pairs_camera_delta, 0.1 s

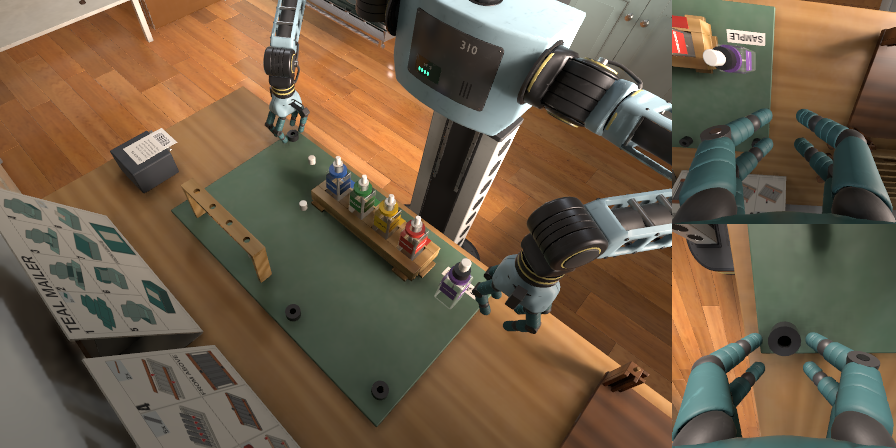R -136 -268 1191, 0 56 83, -71 58 -40, 44, tips 18 -30 131, 19 30 131, -19 30 131, -19 -30 131. L 271 137 675, 0 57 82, 76 53 -37, 24, tips 18 20 131, 19 -20 131, -19 -20 131, -19 20 131. Base. Camera 1659, 1 -56 -83

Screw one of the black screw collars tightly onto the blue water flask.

R: position x=+0 y=+0 z=+0 grip=-23 thumb thumb_x=+0 thumb_y=+12 thumb_z=+0 index index_x=+0 index_y=-12 index_z=+0 middle middle_x=+0 middle_y=-12 middle_z=+0 ring ring_x=+0 ring_y=+12 ring_z=+0 | L: position x=+0 y=+0 z=+0 index index_x=+0 index_y=+0 index_z=+0 middle middle_x=+0 middle_y=+1 middle_z=+0 | base forward=+0 left=+0 turn_left=+0.0
